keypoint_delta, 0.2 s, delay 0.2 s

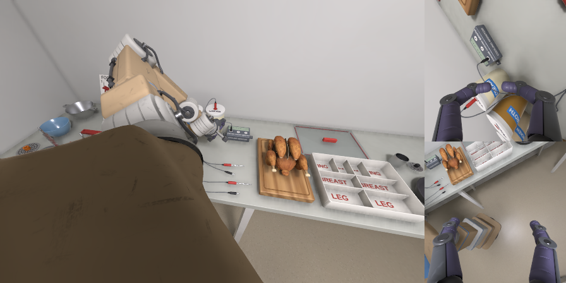R 365 233 -246, 18 85 50, 78 18 -60, 126, tips 0 -74 146, 0 74 147. L 34 504 586, 30 69 66, -58 68 -45, 15, tips 0 18 129, 0 -14 129. Base. Head 67 45. Camera 646, 0 70 71, 100 0 0

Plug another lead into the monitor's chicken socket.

R500500500 L475529471575509420558508446t500500500i500496501 B500500500 E499500
